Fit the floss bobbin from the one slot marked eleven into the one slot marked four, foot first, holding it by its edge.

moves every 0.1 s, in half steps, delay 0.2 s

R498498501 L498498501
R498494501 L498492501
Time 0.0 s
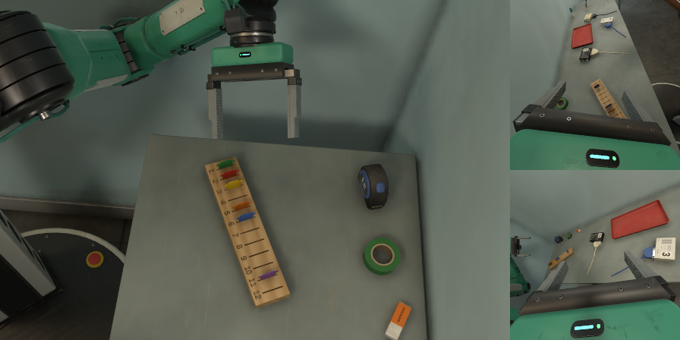C561 R439663227580551530511537408110e332703217 L503679367504555417410538521110e442717437

R496480500e500482500 L496480500e502482499
R496462500e500464500 L496464500e500464500
R496450500e502452499 L497450502e503454501
R497446502e502452496 L497446502e509452503
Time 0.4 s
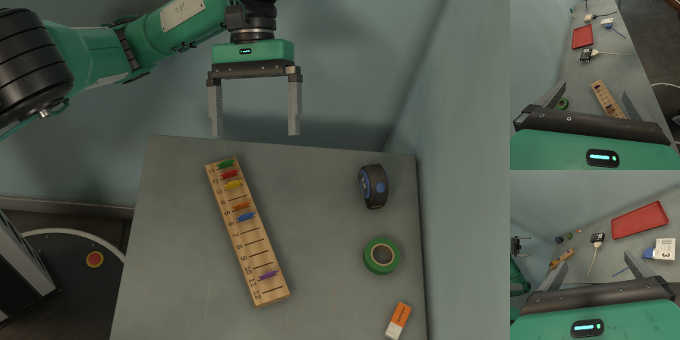C561 R439659227580551530511537408110e332699217 L503675367503555417410538521110e443713437

R498454501e502456499 L497452499e506456501
R498460501e498460501 L497460499e500460500
R498468501e496466505 L498468501e492464495
R496482500e496480505 L497482502e492478495
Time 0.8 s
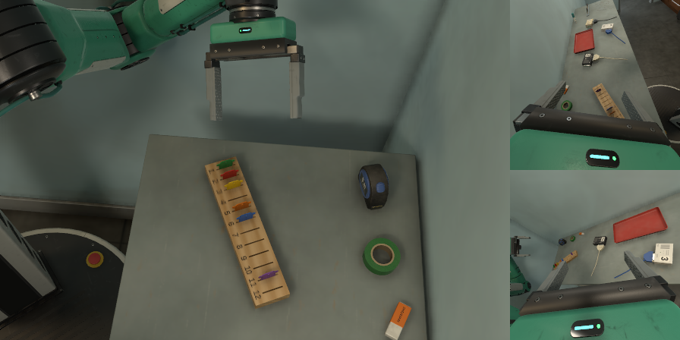C561 R439650227580551530511537408110e332691217 L503666367503555417410538521110e444705437

Le496492498
hold
hold
hold
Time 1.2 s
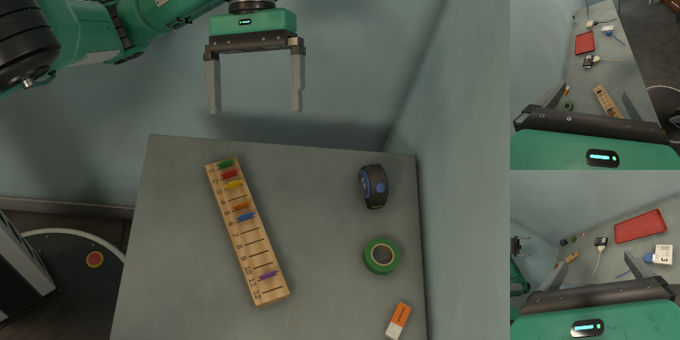C561 R439647227580551530511537408110e332686217 L503663367503555417410538521110e442700436

L499512491499494503492
L500530478500488507484
L503550467500484512500
L505566459502478515493
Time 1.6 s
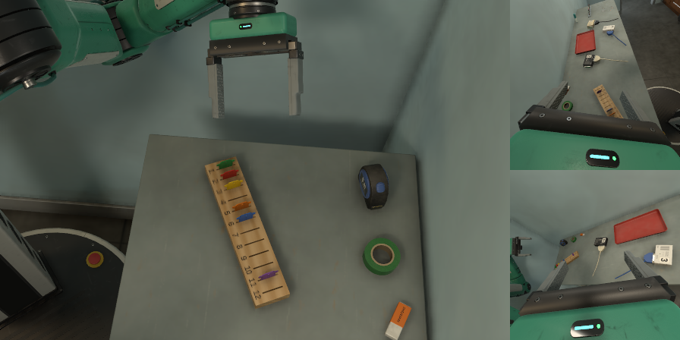C561 R439647227580551530511537408110e332686217 L504666365506555417408535517094e440702435

L506582454502474515500
L506590451501474516492
L505596449502474518500
L505598452502472518492
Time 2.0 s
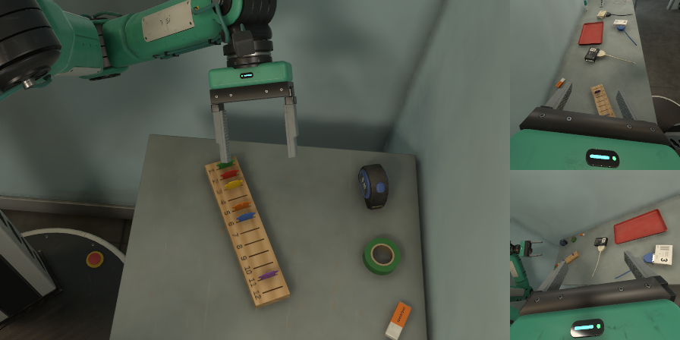C561 R439647227580551530511537408110e332686217 L505683355513557419403524501079e430708429

L506600454502472518500
L507598455502472518493e455530441
L506588461502474518500e462528441
L506574468502476515492e471522447
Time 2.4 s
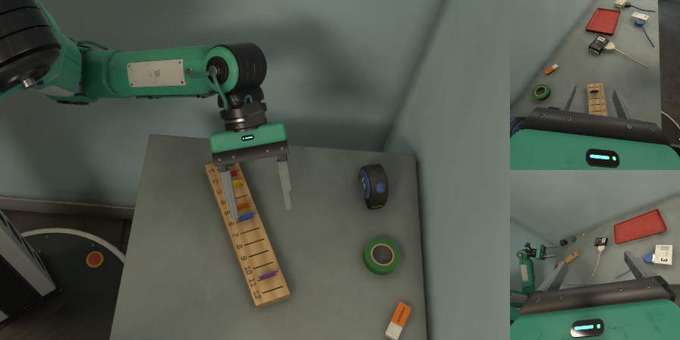C561 R439647227580551530511537408110e332686217 L507705344521560423402511482064e419714418

L507554477502482511500
L505536485501488509500
L502522492502492506500
L501512497499494503500
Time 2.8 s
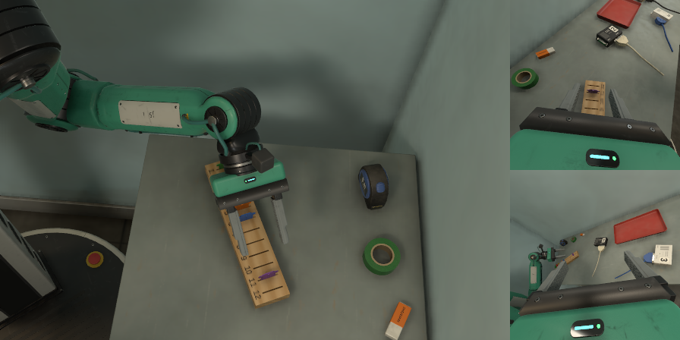C561 R439647227580551530511537408110e332686217 L509717338525563427405502469056e415718409

L499504498
L500500500
hold
hold
